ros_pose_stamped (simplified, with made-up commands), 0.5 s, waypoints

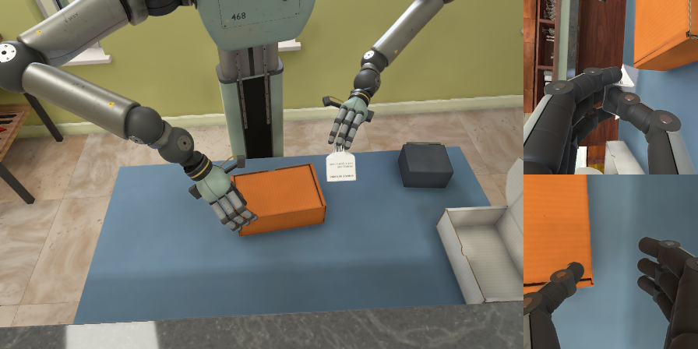R 484 -147 138, 30 48 -82, 95 -8 30, 56, tips 0 -38 145, 23 36 147, 0 36 147, -23 37 147. L 356 150 164, 75 -64 -16, -17 5 -98, 0, tips 0 5 143, 23 1 143, 0 -8 147, -23 -1 145. Base. Camera 977 -178 858, -63 11 -77, 24 97 -6
right_pose: {position: {x: 0.4838, y: -0.1471, z: 0.1381}, orientation: {x: -0.675, y: -0.676, z: -0.290, w: 0.065}}
right_gripper: {position: 0.0562}
right_thumb: {thumb_x: 0.0000, thumb_y: -0.0379, thumb_z: 0.1450}
right_index: {index_x: 0.0230, index_y: 0.0363, index_z: 0.1466}
right_middle: {middle_x: 0.0000, middle_y: 0.0360, middle_z: 0.1466}
right_ring: {ring_x: -0.0230, ring_y: 0.0366, ring_z: 0.1466}
left_pose: {position: {x: 0.3559, y: 0.1502, z: 0.1643}, orientation: {x: -0.344, y: 0.679, z: -0.599, w: 0.249}}
left_gripper: {position: 0.0000}
left_thumb: {thumb_x: 0.0000, thumb_y: 0.0047, thumb_z: 0.1434}
left_index: {index_x: 0.0230, index_y: 0.0014, index_z: 0.1435}
left_middle: {middle_x: 0.0000, middle_y: -0.0078, middle_z: 0.1471}
left_ring: {ring_x: -0.0230, ring_y: -0.0012, ring_z: 0.1446}
base: {forward: 0.0000, left: 0.0000, turn_left: 0.000}

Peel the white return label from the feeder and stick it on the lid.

right_pose: {position: {x: 0.4838, y: -0.1472, z: 0.1380}, orientation: {x: -0.675, y: -0.676, z: -0.290, w: 0.065}}
right_gripper: {position: 0.0557}
right_thumb: {thumb_x: 0.0000, thumb_y: -0.0373, thumb_z: 0.1449}
right_index: {index_x: 0.0230, index_y: 0.0368, index_z: 0.1465}
right_middle: {middle_x: 0.0000, middle_y: 0.0357, middle_z: 0.1465}
right_ring: {ring_x: -0.0230, ring_y: 0.0365, ring_z: 0.1467}
left_pose: {position: {x: 0.3643, y: 0.0373, z: 0.1627}, orientation: {x: -0.370, y: 0.661, z: -0.589, w: 0.283}}
left_thumb: {thumb_x: 0.0000, thumb_y: -0.0043, thumb_z: 0.1391}
left_index: {index_x: 0.0230, index_y: 0.0026, index_z: 0.1429}
left_middle: {middle_x: 0.0000, middle_y: 0.0092, middle_z: 0.1391}
left_ring: {ring_x: -0.0230, ring_y: -0.0016, ring_z: 0.1450}
base: {forward: 0.0001, left: 0.0000, turn_left: 0.000}
